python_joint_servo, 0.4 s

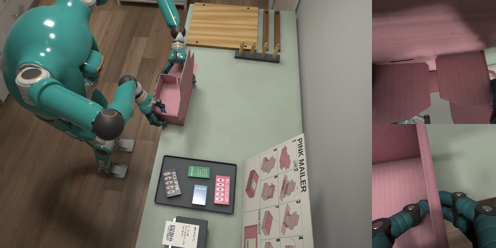R joints 109 51 -104 130 -135 81 34, 459 -123 20, 55 -11 -83, -17 -98 2, 8, tips 0 -13 144, 12 11 145, -12 13 146. L joints 87 72 -93 104 -8 26 -28, 482 84 37, 10 -88 -46, 98 2 19, 126, tips 0 81 142, 12 -84 143, -12 -89 139. Torso joints 423. Base. Camera 692 -752 1095, -11 50 -86, 99 16 -3
right.servo_j([1.909, 0.893, -1.822, 2.274, -2.354, 1.421, 0.594])
right.gripper.move(0.008)
right.move_thumb(0.000, -0.013, 0.144)
right.move_index(0.012, 0.011, 0.145)
right.move_middle(-0.012, 0.013, 0.146)
left.servo_j([1.513, 1.259, -1.621, 1.810, -0.138, 0.447, -0.490])
left.gripper.move(0.126)
left.move_thumb(0.000, 0.081, 0.142)
left.move_index(0.012, -0.084, 0.143)
left.move_middle(-0.012, -0.089, 0.139)
torso.move(0.423)
base.move(0.000, 0.000, 0.000)

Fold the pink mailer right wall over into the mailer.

right.servo_j([1.908, 0.892, -1.822, 2.271, -2.357, 1.418, 0.593])
right.gripper.move(0.005)
right.move_thumb(0.000, -0.012, 0.143)
right.move_index(0.012, 0.008, 0.144)
right.move_middle(-0.012, 0.012, 0.146)
left.servo_j([1.518, 1.253, -1.626, 1.805, -0.142, 0.457, -0.487])
left.move_thumb(0.000, 0.096, 0.133)
left.move_index(0.012, -0.077, 0.146)
left.move_middle(-0.012, -0.090, 0.139)
